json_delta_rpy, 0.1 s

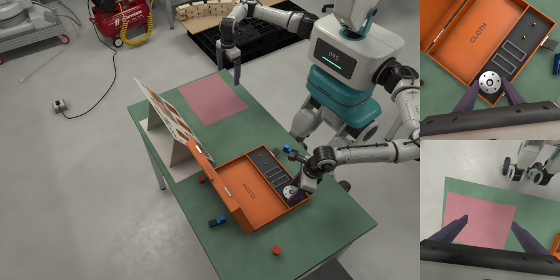R 433 -341 149, 0 0 -100, 0 100 0, 128. L 559 275 37, 16 -18 -97, -74 -67 1, 62. Base. Camera 1099 630 1087, -31 -56 -77, -84 54 -5

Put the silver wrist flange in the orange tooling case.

{"left": {"position": {"x": -0.1, "y": 0.0, "z": -0.9}, "rotation": {"roll": 0.2, "pitch": 0.0, "yaw": 0.0}, "grip": 0.60}}
